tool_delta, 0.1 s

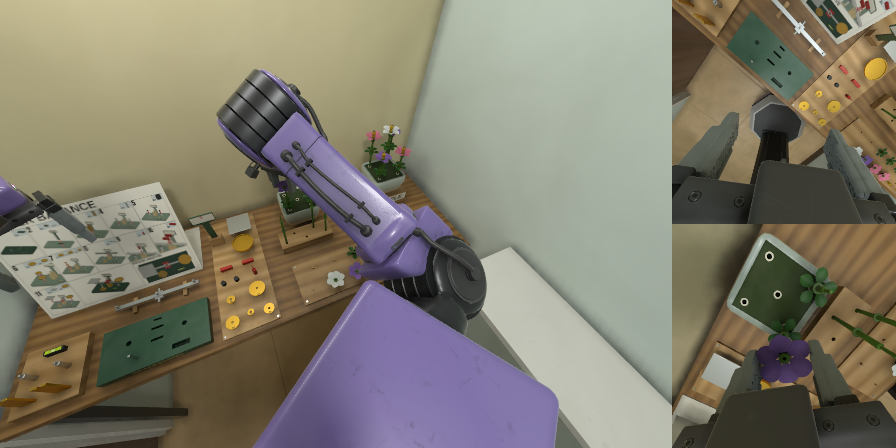R -167 544 579, 4 100 8, 92 0 -40, 53. L -443 325 190, 0 100 0, 57 0 82, 94. Base. Head -55 52. Camera 730, 0 79 61, 100 0 0

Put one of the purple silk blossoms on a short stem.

R500500505500500500494 L500500500 B500500500 E501500
